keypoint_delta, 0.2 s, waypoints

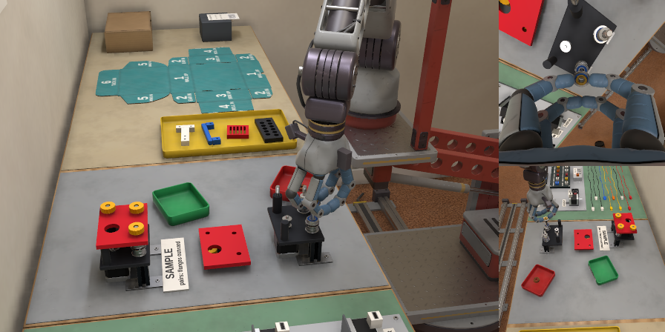R 124 589 880, 0 100 1, 76 -1 65, 18, tips 19 -17 131, 18 17 131, -18 6 130, -18 -6 129. Camera 1502, 0 50 87, 100 0 0

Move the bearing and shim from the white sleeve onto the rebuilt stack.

R500502500511500509489500491t500504498i500494498m500496498r500504498
